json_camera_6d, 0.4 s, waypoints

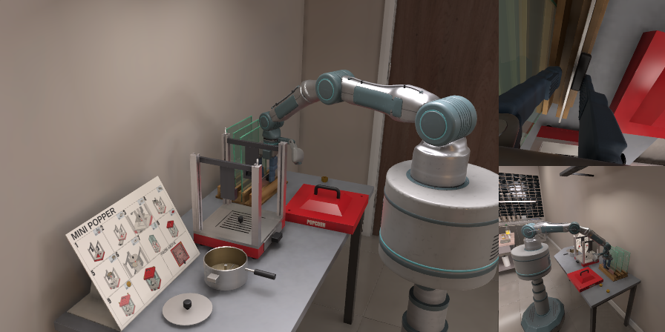R 87 49 2126, 0 92 39, 88 19 -44, 34. Base. Camera 959, 0 -92 -39
{"arm": {"position": [0.087, 0.049, 2.126], "rotation": [0.478, -0.340, 0.810, 0.878, 0.186, -0.441], "gripper": 0.034}, "base": [0.000, 0.000, 0.000]}

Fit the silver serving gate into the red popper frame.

{"arm": {"position": [0.086, 0.049, 2.127], "rotation": [0.486, -0.334, 0.808, 0.874, 0.182, -0.451], "gripper": 0.000}, "base": [0.000, 0.000, 0.000]}
